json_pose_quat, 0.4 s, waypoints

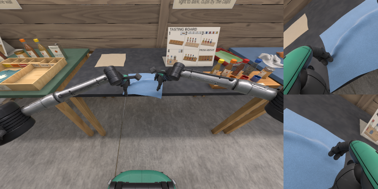R 636 -103 35, 10 19 -98, 99 0 11, 76, tips 15 2 124, 24 92 125, 6 92 125, -10 40 66, -21 39 60. L 586 94 34, 7 -5 -100, -100 0 -7, 76, tips 15 -1 124, 24 -92 126, 6 -92 125, -10 -40 66, -22 -39 60. Base. Head 0 38. Camera 152 0 449, 68 0 -73, 0 -100 0
{"right": {"position": [0.636, -0.103, 0.035], "rotation": [0.029, -0.699, -0.707, -0.103], "gripper": 0.076, "thumb": [0.015, 0.002, 0.124], "index": [0.024, 0.092, 0.125], "middle": [0.006, 0.092, 0.125], "ring": [-0.010, 0.040, 0.066], "little": [-0.021, 0.039, 0.060]}, "left": {"position": [0.586, 0.094, 0.034], "rotation": [0.005, -0.708, 0.705, -0.042], "gripper": 0.076, "thumb": [0.015, -0.001, 0.124], "index": [0.024, -0.092, 0.126], "middle": [0.006, -0.092, 0.125], "ring": [-0.010, -0.040, 0.066], "little": [-0.022, -0.039, 0.060]}, "base": [0.000, 0.000, 0.000], "head": [0.001, 0.665]}

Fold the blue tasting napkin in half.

{"right": {"position": [0.635, -0.103, 0.036], "index": [0.024, 0.092, 0.126], "middle": [0.006, 0.093, 0.125], "ring": [-0.010, 0.040, 0.065]}, "left": {"position": [0.580, 0.094, 0.014], "rotation": [0.003, -0.707, 0.706, -0.040], "middle": [0.006, -0.093, 0.125], "little": [-0.021, -0.039, 0.060]}}
